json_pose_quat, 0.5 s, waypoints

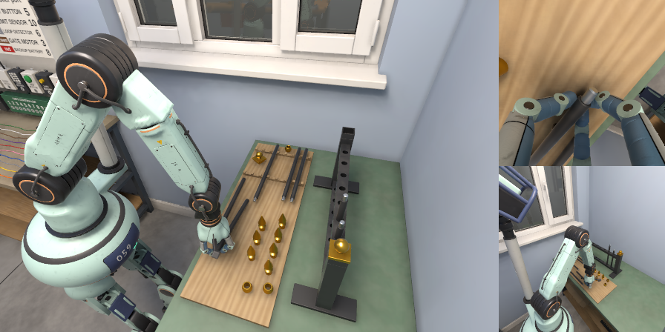R 369 85 34, 0 1 -100, -100 1 0, 9, tips 0 -16 146, 10 6 146, -9 5 146. Base. Camera 646 -309 787, -27 69 -67, 95 32 -5
{"arm": {"position": [0.369, 0.085, 0.034], "rotation": [0.002, -0.702, 0.712, 0.002], "gripper": 0.009, "thumb": [0.000, -0.016, 0.146], "index": [0.010, 0.006, 0.146], "middle": [-0.009, 0.005, 0.146]}, "base": [0.000, 0.000, 0.000]}

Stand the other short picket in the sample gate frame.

{"arm": {"position": [0.367, 0.092, 0.060], "rotation": [-0.043, -0.706, 0.703, -0.069], "gripper": 0.000, "thumb": [0.000, -0.013, 0.145], "index": [0.004, 0.002, 0.144], "middle": [-0.003, 0.001, 0.144]}}
